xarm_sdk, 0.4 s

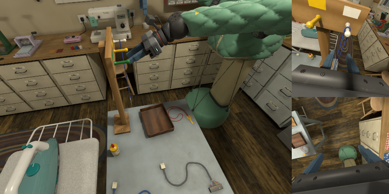R 739 52 414, 0 0 -100, 0 -100 0, 110. L 859 444 350, 88 -1 -47, -1 -100 0, 38. Camera 871 927 629, -9 -68 -73, -98 18 -4
right.set_servo_cartesian([738.6, 52.3, 414.3, 179.9, 0.1, 0.0])
right.set_gripper_position(850)
left.set_servo_cartesian([859.0, 444.0, 350.3, 179.9, -61.8, -0.3])
left.set_gripper_position(293)

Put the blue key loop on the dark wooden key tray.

right.set_servo_cartesian([738.4, 51.3, 414.1, 179.9, 0.1, 0.0])
left.set_servo_cartesian([887.8, 443.0, 334.2, 180.4, -62.1, -1.1])
left.set_gripper_position(0)
